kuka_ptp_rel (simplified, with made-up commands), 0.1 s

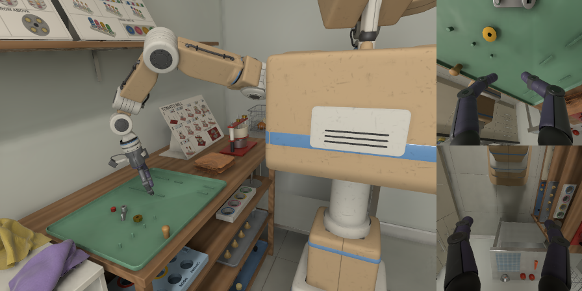R joints 140 -10 -100 90 -68 49 106, 283 14 329, 0 0 -100, 0 100 0, 126, tips 0 -74 146, 0 74 147. L joints 59 144 -127 89 -36 40 -99, -163 594 100, 17 -19 -97, 75 67 0, 42, tips 0 30 146, 0 -29 146. Torso joints 544. Base. Camera -770 -8 518, 83 46 -33, 47 -88 -5

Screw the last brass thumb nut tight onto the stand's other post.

L: PTP_REL {A1 2.77, A2 -0.37, A3 -2.87, A4 -4.70, A5 0.01, A6 2.11, A7 0.72}
L: GRIP(41.8)
